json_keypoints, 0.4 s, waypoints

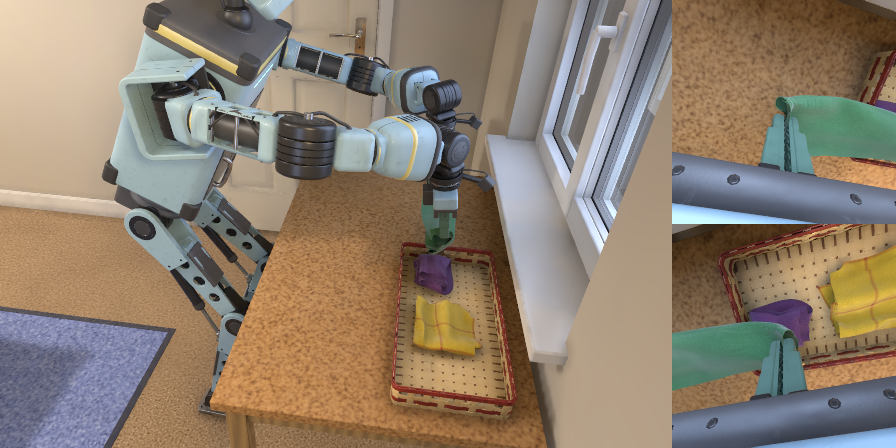R 617 -229 909, 13 5 -99, 1 -100 -5, 2. L 616 22 909, 13 -5 -99, 1 -100 5, 3. Base. Camera 503 -1182 1561, -11 82 -57, 99 15 2
{"right": {"points": [601.5, -234.8, 1028.3, 616.5, -217.9, 909.9, 616.7, -239.6, 908.8]}, "left": {"points": [600.1, 27.5, 1027.6, 615.8, 10.2, 909.4, 615.5, 33.0, 908.2]}, "base": [0.0, 0.0, 0.000]}

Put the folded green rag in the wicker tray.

{"right": {"points": [601.6, -235.6, 1028.0, 616.6, -219.4, 909.7, 616.8, -239.4, 908.6]}, "left": {"points": [600.3, 26.8, 1027.8, 616.1, 8.3, 909.6, 615.7, 33.7, 908.3]}, "base": [13.9, -64.3, 0.003]}
